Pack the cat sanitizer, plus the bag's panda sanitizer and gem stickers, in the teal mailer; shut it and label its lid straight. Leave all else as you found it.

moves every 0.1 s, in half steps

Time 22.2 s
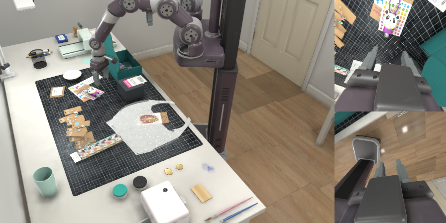C539 R473697715500600500473500596034e504582695 L412723586496600501547501588068e462615584

L412530527502522501500
L431524522500516502500
L456516514501510504500
L481506505
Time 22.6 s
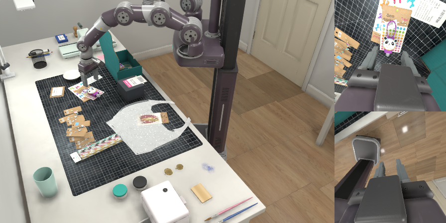C539 R473697715500600500473500596034e505581695 L397728591496600503557500582068e455630586

hold
L500498500
hold
L501514498500498500500
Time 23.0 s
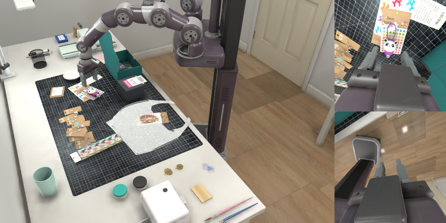C539 R474697715500600500473500596034e505581695 L396729591495600503558500582068e455631586

L506538492500496500500
L508554492500496500500
L506558492500496500500
L505552495
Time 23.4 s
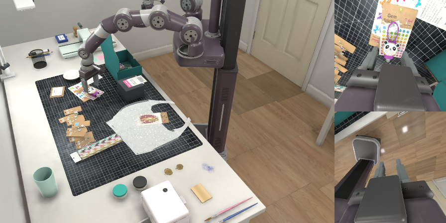C539 R473697715500600500473500596034e505581695 L397739590496600503555500583068e454638585

L501544498
L500530500
hold
L502500500
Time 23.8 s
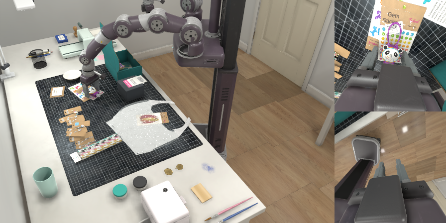C539 R473697715500600500473500596034e505581695 L397746590496600503555500584068e453644585

hold
L502498500500500500491
hold
L502498500500500500491
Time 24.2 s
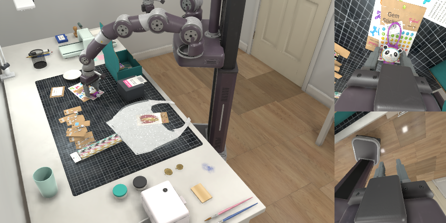C539 R473697715500600500473500596034e505581695 L397746590496600503555500584059e453644585

hold
L502498500500500502491
hold
hold
